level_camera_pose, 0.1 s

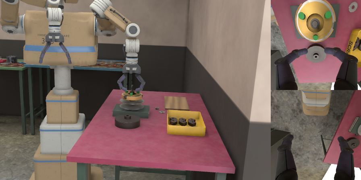R -407 233 1557, 0 100 0, 100 0 9, 126, tips 0 -74 146, 0 74 147. L -11 372 1507, 0 100 0, 100 0 -8, 43, tips 0 30 130, 0 -29 131. Base. Camera 513, 1 23 97, 100 -3 0
R398558639500600500600500509126t500500500i500500500 L497593627500600500600500492043t500500500i500500500 B500500500

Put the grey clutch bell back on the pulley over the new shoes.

L496601613500600500600500494044
